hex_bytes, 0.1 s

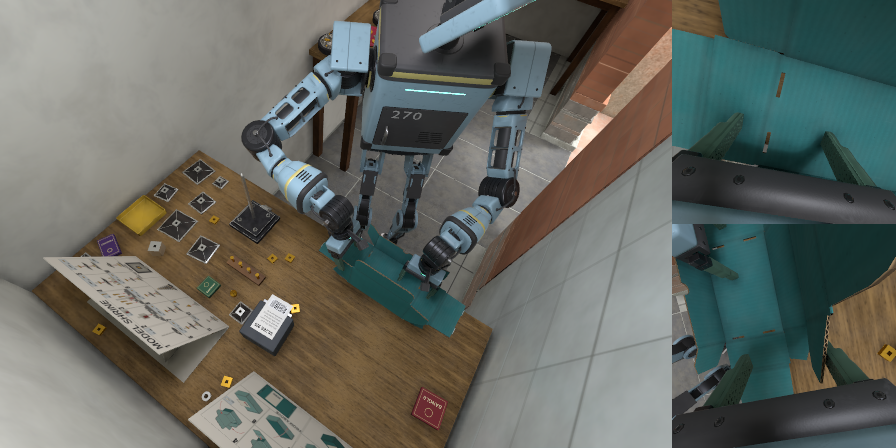R 97 975 455, 25 96 -16, -55 1 -83, 83. L 329 1100 404, -11 98 -16, -83 0 56, 98. Base. Camera 1116, 5 86 50, 100 -6 0

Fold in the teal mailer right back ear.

7FC84283F7DF8068107CE8008008008008008001B0800800800
